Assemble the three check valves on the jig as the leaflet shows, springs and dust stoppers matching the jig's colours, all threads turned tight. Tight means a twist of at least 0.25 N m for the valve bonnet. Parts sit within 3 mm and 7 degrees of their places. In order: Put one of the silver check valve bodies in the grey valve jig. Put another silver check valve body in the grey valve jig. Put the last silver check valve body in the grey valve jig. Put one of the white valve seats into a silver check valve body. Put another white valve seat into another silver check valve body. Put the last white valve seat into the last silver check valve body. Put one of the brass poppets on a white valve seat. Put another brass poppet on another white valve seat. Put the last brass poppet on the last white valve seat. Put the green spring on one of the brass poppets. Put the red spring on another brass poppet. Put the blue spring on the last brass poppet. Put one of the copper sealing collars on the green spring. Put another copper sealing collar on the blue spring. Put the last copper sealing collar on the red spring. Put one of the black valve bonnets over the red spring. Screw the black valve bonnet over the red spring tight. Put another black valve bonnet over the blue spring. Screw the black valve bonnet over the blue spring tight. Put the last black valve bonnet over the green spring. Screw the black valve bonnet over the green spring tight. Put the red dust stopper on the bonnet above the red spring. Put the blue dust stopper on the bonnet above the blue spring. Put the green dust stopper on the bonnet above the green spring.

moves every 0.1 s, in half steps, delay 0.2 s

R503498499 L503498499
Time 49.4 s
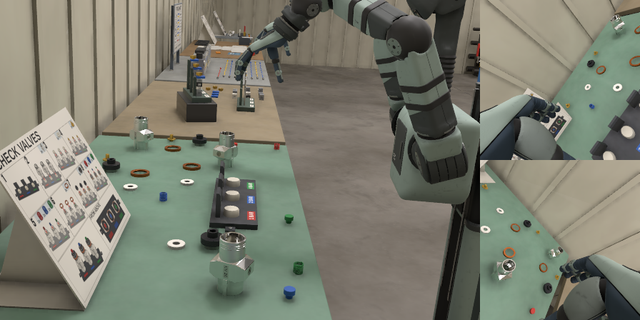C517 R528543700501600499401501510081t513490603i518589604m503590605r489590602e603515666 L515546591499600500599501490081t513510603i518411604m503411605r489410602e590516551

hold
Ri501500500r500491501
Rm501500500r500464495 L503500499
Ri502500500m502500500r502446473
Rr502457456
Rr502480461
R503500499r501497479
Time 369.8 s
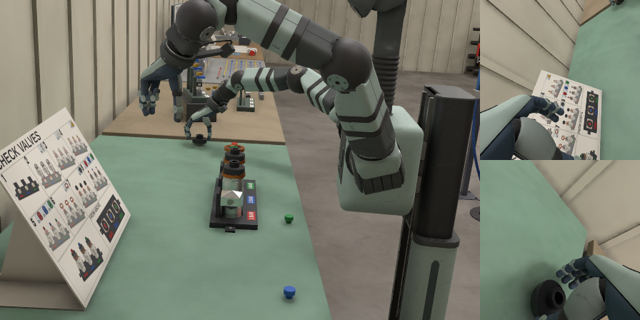C517 R469627741500600500401500511061t513503604i518576606m504576605r489577602e553563703 L468554514500600500576500435066t513500605i520421606m505422606r492466555e549526498

hold
R501498498t500502500i500499500m500498500r500498500
Rt500505500i500496500m500495500r500495500
Rt500505500r500495500
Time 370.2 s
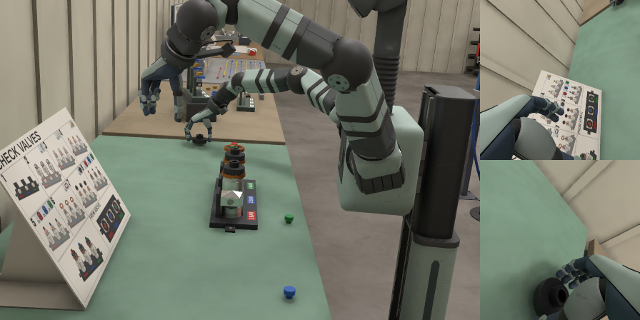C517 R470628741500600500401500511061t513503604i518576606m504576605r489577602e553564703 L468554513500600500576500435066t513500605i520421606m505422606r492466555e549526498

Rt500505500i500496500m500495500r500495500
R503498497t500501500i500496500m500495500r500495500
Rt500499500i500496500m500495500r500495500
Ri500496500m500495500r500495500
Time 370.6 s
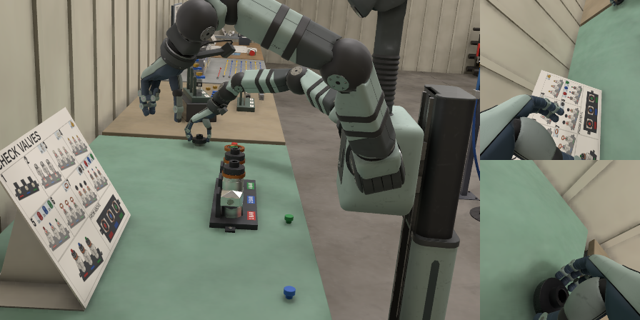C517 R470628741500600500401500511051t513507604i518572606m504571605r489571602e553564703 L468554513500600500576500435066t513500605i520421606m505422606r492466555e549526498

Ri500495500m500500499r500495500
Ri500495500m500501500r500495500
Ri500495500r500495500
Rt500503500i500499500m500499500r500497500
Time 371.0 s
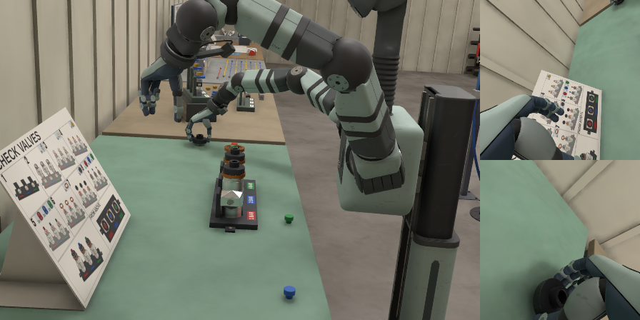C517 R470628741500600500401500511049t513506604i518566606m504568605r489565602e553564703 L468554513500600500576500435066t513500605i520421606m505422606r492466555e549526498

Rt500508500i500497499m500497499
Rt501513499i500495499m500496499
Ri500494499
Rt501513499i500492499m500496500
Rt500512499m500495500r500498500
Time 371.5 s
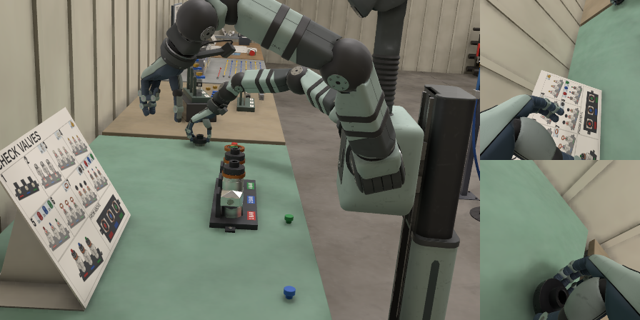C517 R470628741500600500401500511046t513507604i518565605m504567605r489561602e553564703 L468554513500600500576500435066t513500605i520421606m505422606r492466555e549526498

hold
Ri499492499
hold
R503494499
R503478497500496500500
R505456489500488500500
R513436460500464500500
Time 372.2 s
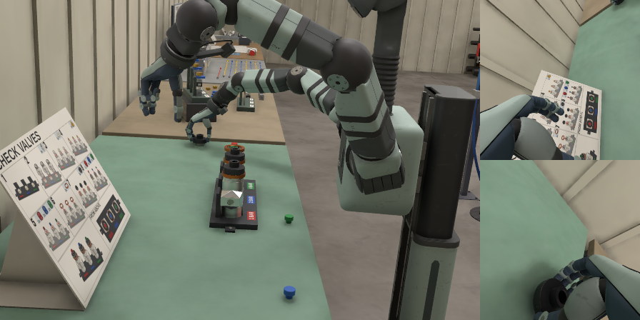C517 R470627741500600500401500510045t513508604i518565605m503566605r489561602e553564703 L468554513500600500576500435066t513500605i520421606m505422606r492466555e549526498

R523428427500442500500
R531432406500432500500
R534444395501428498500
R534452388499428497500
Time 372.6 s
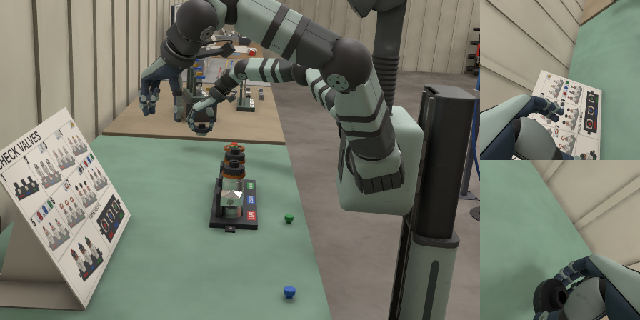C517 R473614731500600501402500479045t513508604i518565605m503566605r489561602e557557703 L468554513500600500576500435066t513500605i520421606m505422606r492466555e549526498

R534458388498428499500
R537460387498426499500
R538462385501426498500
R536464385501428498500
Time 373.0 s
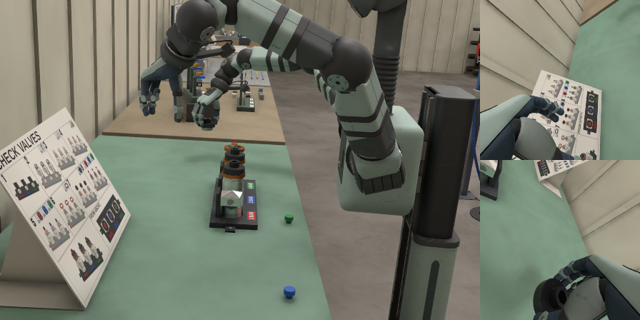C517 R479604707500600501427500431045t513508604i518565605m503566605r489561602e562547700 L468554513500600500576500435066t513500605i520421606m505422606r492466555e549526498

R536464385498428499500
R535466386498428499500
R535468386499428497500
R536468385499428497500
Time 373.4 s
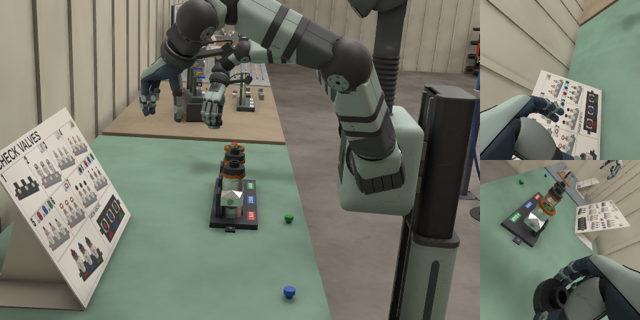C517 R487596682500600501474501403045t513508604i518565605m503566605r489561602e562538694 L468554513500600500576500435066t513500605i520421606m505422606r492466555e549526498

R536468385498428499500
R536470385500428500500
R535474386500428500500
R537480387498430499500
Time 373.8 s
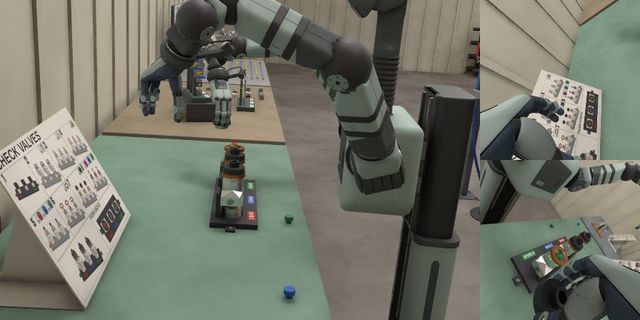C517 R494590657500600501529501404045t513508604i518565605m503566605r489560602e557531684 L468554513500600500576500435066t513500605i520421606m505422606r492466555e549526498

R534488393499434497500
R526502422500448500500
R517514453500466500500
R510512483498484499500
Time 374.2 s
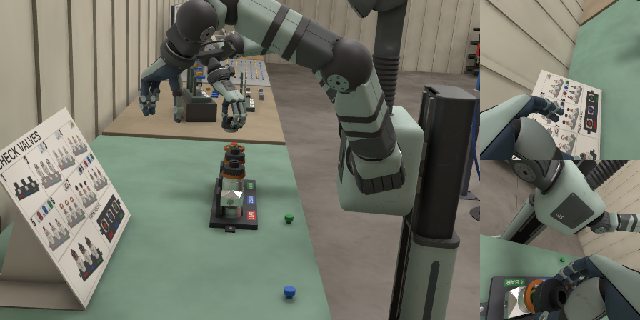C517 R501586633500600501573501431045t513508604i518565605m503566605r489560602e552526670 L468554513500600500576500435066t513500605i520421606m505422606r492466555e549526498

R505504498t499512499m500496499r501498499
hold
hold
hold
